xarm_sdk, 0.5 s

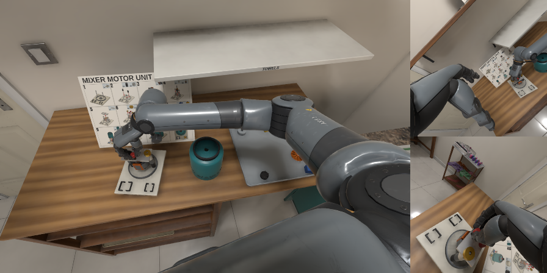R 514 98 1041, 0 4 -100, 10 99 4, 7, tips 17 36 124, 25 59 125, 6 59 124, -14 43 56. L 390 328 1485, 0 1 -100, -94 34 0, 96, tips 17 13 122, 29 -106 123, 6 -107 125, -18 -107 121. Base. Head -20 54. Camera 119 -24 1589, 56 -20 -80, -34 -94 0
right.set_servo_cartesian([514.2, 98.0, 1041.0, 177.8, -0.1, 174.3])
right.set_gripper_position(58)
right.move_thumb(17.3, 35.8, 124.1)
right.move_index(24.6, 59.1, 124.8)
right.move_middle(5.6, 58.6, 124.3)
right.move_ring(-13.6, 43.0, 56.0)
left.set_servo_cartesian([390.4, 328.1, 1485.5, 179.9, 0.4, -110.2])
left.set_gripper_position(850)
left.move_thumb(16.9, 12.7, 121.9)
left.move_index(29.1, -106.0, 123.5)
left.move_middle(5.6, -106.9, 124.6)
left.move_ring(-18.0, -107.0, 121.0)
base.move(0.0, 0.0, 0.0)
head.move(-19.7, 53.6)

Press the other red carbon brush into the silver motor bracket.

right.set_servo_cartesian([513.7, 98.4, 1027.9, 177.8, -0.2, 174.3])
right.set_gripper_position(0)
right.move_thumb(19.3, 50.0, 119.7)
right.move_index(23.6, 51.2, 121.9)
right.move_middle(5.6, 51.0, 120.7)
right.move_ring(-13.4, 43.0, 56.1)
left.set_servo_cartesian([390.6, 327.9, 1485.4, 179.9, 0.4, -110.2])
